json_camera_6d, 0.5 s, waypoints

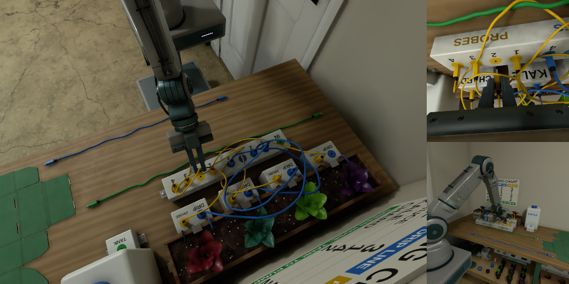R -39 72 644, 24 90 36, 94 -31 15, 11. Camera 714, 0 -42 -91
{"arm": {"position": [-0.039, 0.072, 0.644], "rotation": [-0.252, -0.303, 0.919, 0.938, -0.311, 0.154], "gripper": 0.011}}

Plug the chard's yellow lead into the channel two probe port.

{"arm": {"position": [-0.040, 0.074, 0.649], "rotation": [-0.249, -0.311, 0.917, 0.939, -0.311, 0.149], "gripper": 0.000}}
